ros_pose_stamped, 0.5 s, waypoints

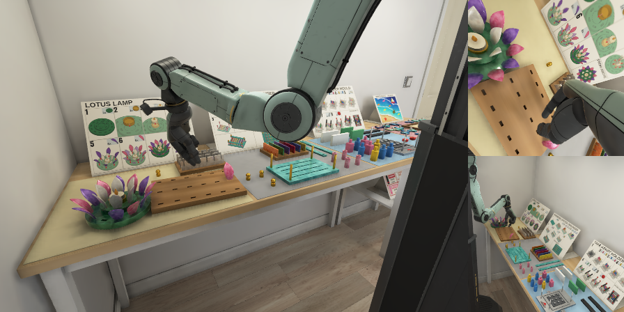R 494 -162 103, -54 6 -84, 67 -58 -46, 3, tips 19 40 148, 22 72 150, 8 52 90, -13 48 79. Base. Camera 209 425 357, 24 -90 -36, -97 -25 -2
pose: {position: {x: 0.4938, y: -0.1619, z: 0.1033}, orientation: {x: -0.858, y: -0.430, z: 0.236, w: 0.152}}
gripper: {position: 0.0031}
thumb: {thumb_x: 0.0192, thumb_y: 0.0399, thumb_z: 0.1483}
index: {index_x: 0.0216, index_y: 0.0724, index_z: 0.1499}
middle: {middle_x: 0.0077, middle_y: 0.0519, middle_z: 0.0896}
ring: {ring_x: -0.0135, ring_y: 0.0483, ring_z: 0.0793}
base: {forward: 0.0000, left: 0.0000, turn_left: 0.000}

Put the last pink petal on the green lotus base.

pose: {position: {x: 0.4266, y: -0.2400, z: 0.0833}, orientation: {x: -0.910, y: -0.264, z: 0.223, w: 0.229}}
gripper: {position: 0.0034}
thumb: {thumb_x: 0.0192, thumb_y: 0.0406, thumb_z: 0.1483}
index: {index_x: 0.0214, index_y: 0.0717, index_z: 0.1499}
middle: {middle_x: 0.0077, middle_y: 0.0520, middle_z: 0.0897}
ring: {ring_x: -0.0135, ring_y: 0.0480, ring_z: 0.0789}
base: {forward: 0.0001, left: 0.0000, turn_left: 0.000}
